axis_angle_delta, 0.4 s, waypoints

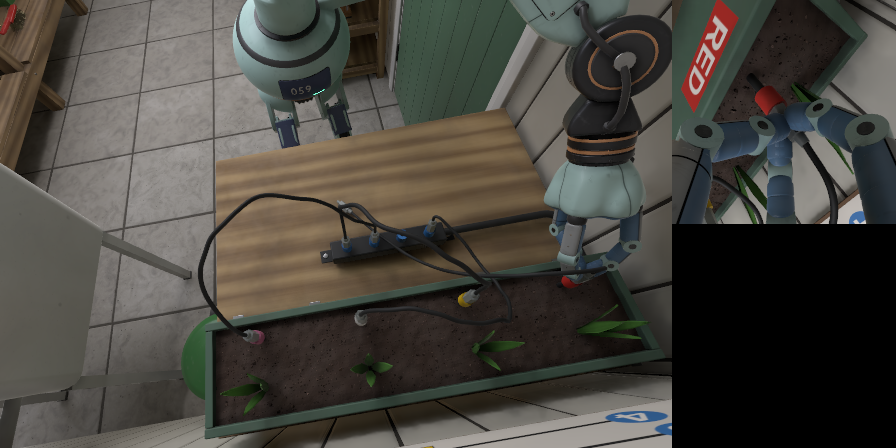R 722 243 920, 67 -6 -74, 74 -5 67, 1, tips 0 -4 141, 10 3 144, -10 2 144. Base. Camera 747 -68 1353, -40 4 -92, 28 96 -8

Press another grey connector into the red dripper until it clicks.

position: -0.2 0.1 0.3; rotation: -0.32 -0.95 0.01 0.3; gripper: 0.0; thumb: 0.0 -0.1 0.0; index: 0.1 0.0 0.0; middle: -0.1 0.0 0.0
base: -0.1 0.0 0.0
